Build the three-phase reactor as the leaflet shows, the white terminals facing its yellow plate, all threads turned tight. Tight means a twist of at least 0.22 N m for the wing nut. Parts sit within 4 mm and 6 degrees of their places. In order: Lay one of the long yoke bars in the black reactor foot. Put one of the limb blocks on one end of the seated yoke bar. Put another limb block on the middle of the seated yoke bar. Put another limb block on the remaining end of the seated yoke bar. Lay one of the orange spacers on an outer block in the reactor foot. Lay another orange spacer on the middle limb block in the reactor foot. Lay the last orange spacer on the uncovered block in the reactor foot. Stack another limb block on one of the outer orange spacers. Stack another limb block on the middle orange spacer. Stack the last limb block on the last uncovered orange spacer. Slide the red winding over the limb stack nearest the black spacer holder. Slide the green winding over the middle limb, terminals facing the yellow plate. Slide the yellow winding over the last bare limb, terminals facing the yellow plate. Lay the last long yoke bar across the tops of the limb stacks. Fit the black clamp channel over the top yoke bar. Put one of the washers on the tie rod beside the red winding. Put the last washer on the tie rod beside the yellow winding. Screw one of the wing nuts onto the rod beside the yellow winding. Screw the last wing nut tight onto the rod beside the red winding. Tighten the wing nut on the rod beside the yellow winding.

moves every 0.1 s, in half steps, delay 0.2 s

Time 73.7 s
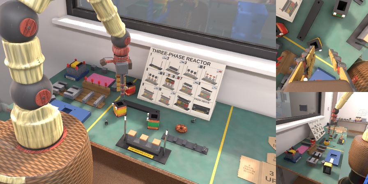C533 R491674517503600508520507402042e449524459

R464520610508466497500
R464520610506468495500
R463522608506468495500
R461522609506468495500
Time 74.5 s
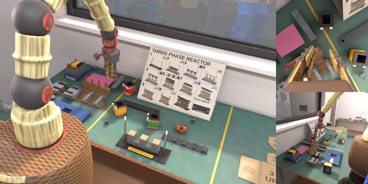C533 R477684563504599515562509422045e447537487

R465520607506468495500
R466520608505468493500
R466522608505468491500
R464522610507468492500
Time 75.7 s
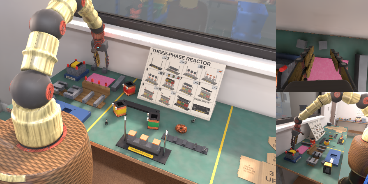C533 R458698625507597524596500473048e438571522

hold
hold
hold
hold
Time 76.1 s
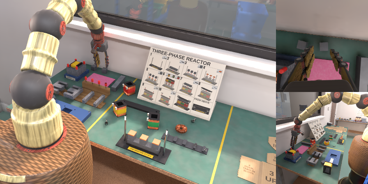C533 R458699626507597525596500473048e438572522

R503496495
hold
hold
hold
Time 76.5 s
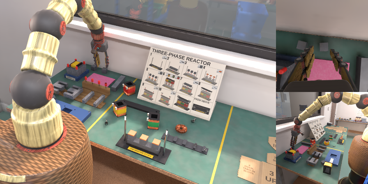C533 R458699626507597525596500473048e438572522

R504504502
R509516505500500500497
R512534509
R511544511
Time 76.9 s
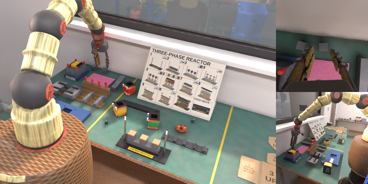C533 R459700626507597525596500473048e439572522

R507540509500500500488
R502526506
R500510500
hold
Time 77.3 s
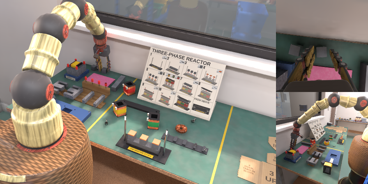C533 R461709629507597524596500473043e440581526

hold
R500496497503500500464
hold
R500496497500500500500
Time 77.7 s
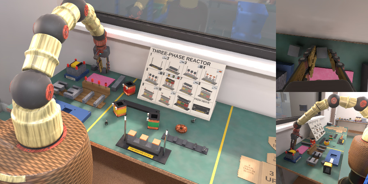C533 R460710629507597525596500473036e440582526

hold
hold
hold
hold
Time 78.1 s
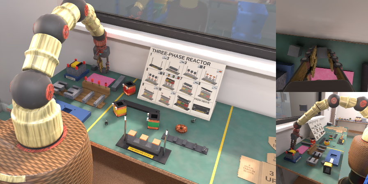C533 R460710629507597525596500473030e440582526

hold
R499480493
R497460487500502500500
R497426477498510501500
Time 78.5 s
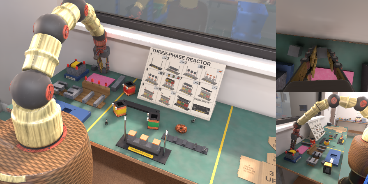C533 R460710629507597525596500473029e440582526

R500406462497518502500
R516414436497524505500
R531442410497530505500
R542470395495532504500
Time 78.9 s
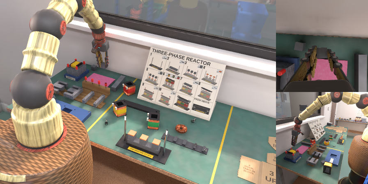C533 R460695623508597524594501465029e439571521

R548484393495530504500
R550494392494530505500
R550496392494530502500
R547494392496530501500
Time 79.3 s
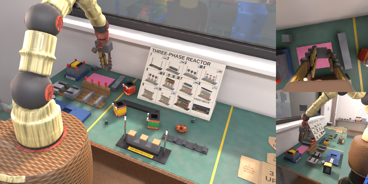C533 R468690602509598520584503446029e442557510

R549494390496530501500
R549494390496532501500
R549494390496532501500
R549494390496530501500
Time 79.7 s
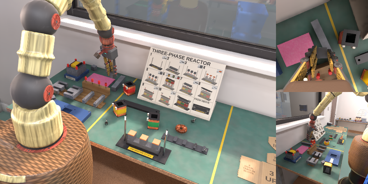C533 R478690580512598515570502429029e446548500

R549494390496530501500
R549496390496530501500
R550496392497530500500
R550496392496530498500
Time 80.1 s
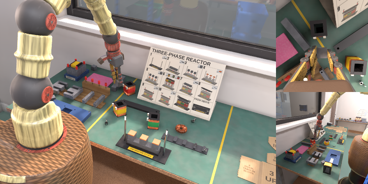C533 R488689558514599510553501415029e450542490

R549494390496532498500
R549494390496532498500
R549494390498530497500
R549494390498530497500
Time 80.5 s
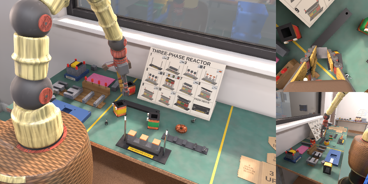C533 R497689536516599505533500406029e453537479

R549496390498530497500
R550494392498530497500
R549496390498530497500
R547494392499532496500
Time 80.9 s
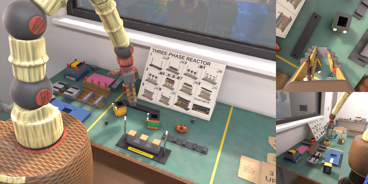C533 R507689514518598501513499401029e457534469

R547494392498532494500
R549494390498530494500
R549494390498530494500
R549494390498530494500
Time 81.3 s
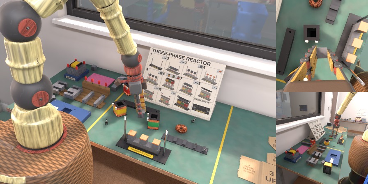C533 R517688491520598497491499400029e459532458

R547494392498530494500
R547494394498530494500
R543494403498528494500
R530504431498520494500
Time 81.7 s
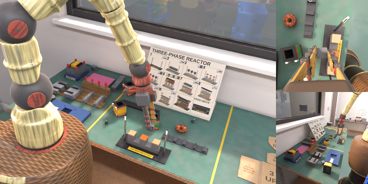C533 R526688469522597492470499405029e462532449

R516514462498510497500
R504512486
R502502496499502498500
hold
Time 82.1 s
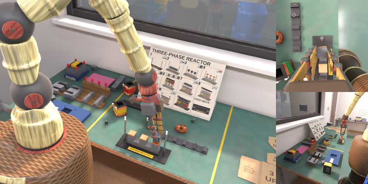C533 R532690457523597489459499409029e465534444

hold
R496496498
hold
hold
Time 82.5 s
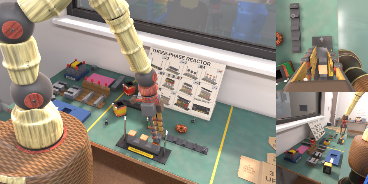C533 R532691457523597489458499409029e465535444

hold
hold
hold
R494496499
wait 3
R496498501
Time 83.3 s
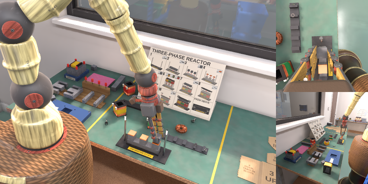C533 R532691457523597488458499409029e465535444

R494502499
R494504499
R496502498
hold
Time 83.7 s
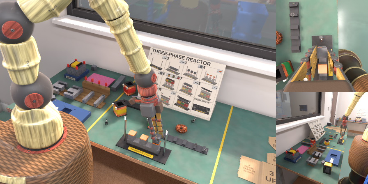C533 R531692457523597488458499409029e465535444

hold
R497496500
hold
R497498500500500500513
hold
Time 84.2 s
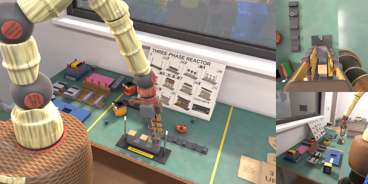C533 R531692457523597489458499409029e465536444

hold
hold
hold
hold
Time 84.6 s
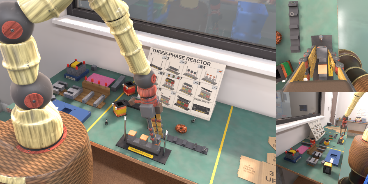C533 R531692457523597488458499409039e465536444

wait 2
R493480501
R488460504
R478434515500494500500
R470420529500486503500
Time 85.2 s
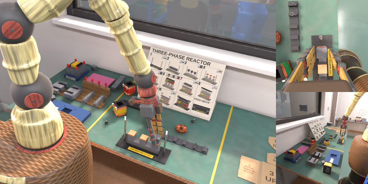C533 R531691457523597488458499409042e465535444

R456436557501482504500
R448464582501478504500
R443488599501476504500
R444496603501476504500
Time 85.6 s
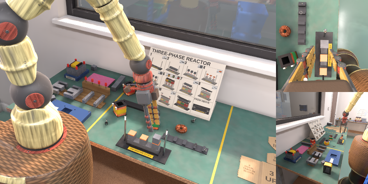C533 R525678463523597491465499406042e454526442

R442502601501478504500
R441502600501478504500
R441502600502478503500
R442502601502476503500
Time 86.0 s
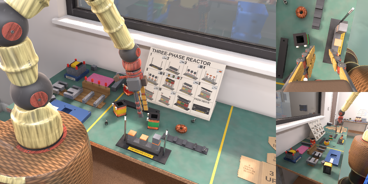C533 R514677484522597494481498402042e450526448

R442502601504476505500
R442502601504476505503
R444500600502478503503
R444502600502478503503
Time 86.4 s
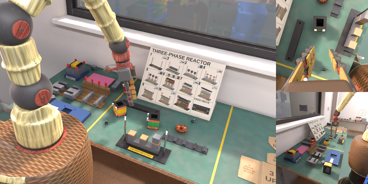C533 R502678505522598497497498400042e447527457

R444502600502476503503
R444502600502476503500
R444500600504476502500
R444500600504476502500
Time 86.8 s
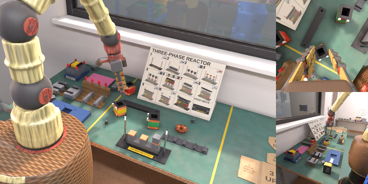C533 R491678526520598501514498401043e445530467

R444502600504478502500
R444502600504478502500
R444500600503476500500
R444500600503476500500
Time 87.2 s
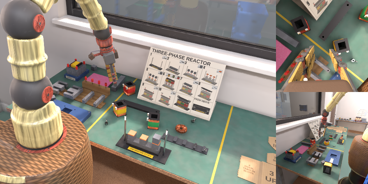C533 R480679547519598505529499404045e442533477

R444500600503476500500
R446500599504476502500
R446500599504478502500
R447500598503478500500
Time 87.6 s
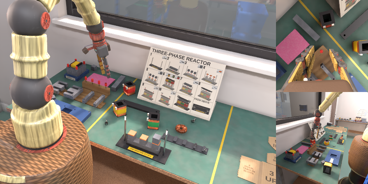C533 R469679568518598509545500411045e438538488

R446500599504476499500
R444500597504476499503
R446500596504478499500
R446500596503478498500
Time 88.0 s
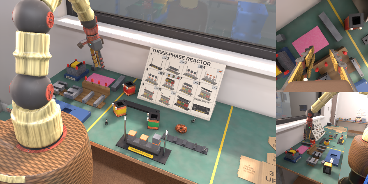C533 R457680589517598513559500419045e434546500

R447500598504478499500
R447502598504478499500
R450510595504476499500
R457524590505476496500
